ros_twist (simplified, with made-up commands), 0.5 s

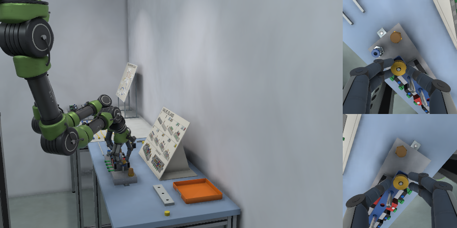R 430 188 891, 0 0 -100, -80 -60 0, 32, tips 0 -25 145, 12 24 146, -12 24 146. L 429 405 891, 0 1 -100, 74 -67 -1, 19, tips 0 18 143, 12 -19 146, -12 -17 145. Base. Camera 167 -1431 1453, 29 94 -21, 96 -29 0

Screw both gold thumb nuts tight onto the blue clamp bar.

right_twist: {linear: {x: 0.000, y: 0.001, z: 0.000}, angular: {x: 0.00, y: 0.01, z: 0.01}}
right_gripper: {position: 0.033}
right_thumb: {thumb_x: 0.000, thumb_y: 0.000, thumb_z: 0.000}
right_index: {index_x: 0.000, index_y: 0.000, index_z: 0.000}
right_middle: {middle_x: 0.000, middle_y: 0.000, middle_z: 0.000}
left_twist: {linear: {x: -0.001, y: -0.002, z: 0.000}, angular: {x: 0.01, y: 0.00, z: -0.38}}
left_gripper: {position: 0.004}
left_thumb: {thumb_x: 0.000, thumb_y: -0.007, thumb_z: -0.004}
left_index: {index_x: 0.000, index_y: 0.006, index_z: -0.002}
left_middle: {middle_x: 0.000, middle_y: 0.006, middle_z: -0.002}
cmd_vel: {linear: {x: 0.000, y: 0.000}, angular: {z: 0.000}}
